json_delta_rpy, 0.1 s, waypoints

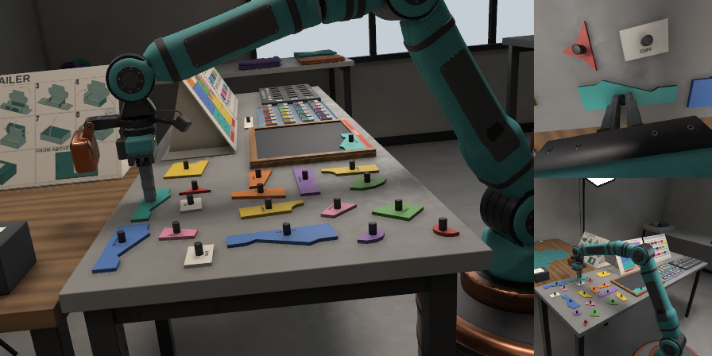R 817 350 21, 0 0 -100, -34 94 0, 11. Camera 378 1248 331, 21 -93 -30, -98 -19 -9

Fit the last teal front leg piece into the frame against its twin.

{"arm": {"position": {"x": -0.7, "y": -1.8, "z": 20.1}, "rotation": {"roll": 0.3, "pitch": 0.2, "yaw": -0.2}, "grip": 0.00}}
